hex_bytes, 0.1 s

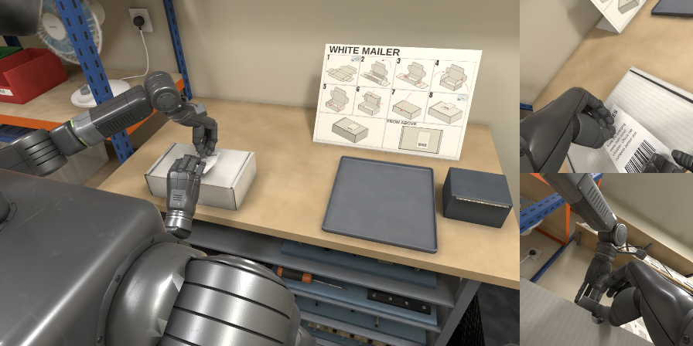R -214 510 682, 14 17 98, 5 -99 16, 20, tips 15 26 125, 21 61 125, 4 62 125, -12 61 122, -27 64 109. L -187 529 773, -8 99 -12, -59 -15 -79, 1, tips 15 -36 124, 21 -52 124, 5 -53 124, -12 -57 122, -27 -60 109. Base. Camera 1470, -4 62 78, 100 7 0

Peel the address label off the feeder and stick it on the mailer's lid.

7FE7FE7DE800800800F237FF80C7FC8008008008008008007F380F8007FF80C7F97FF7F87FF800800800D3E8008008008007EE8057FC7E9806800800800800800800800800800
